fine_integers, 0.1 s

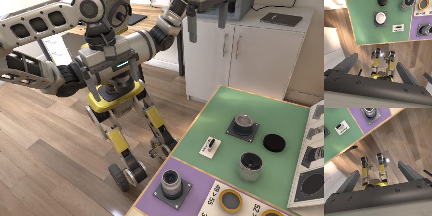R 315 -132 1055, 0 0 -100, 0 -100 0, 110. L 369 165 1120, 0 0 -100, 0 -100 0, 110. Base. Camera 780 -291 1376, -63 40 -66, 61 78 -12
31525,-13207,105520,-31388,11,8,11000,36883,16480,112009,-31407,3,-1,11000,0,0,0

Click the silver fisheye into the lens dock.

31447,-13202,105548,-31395,6,-7,11000,36811,16488,112040,-31412,0,-27,11000,3341,-111,-360
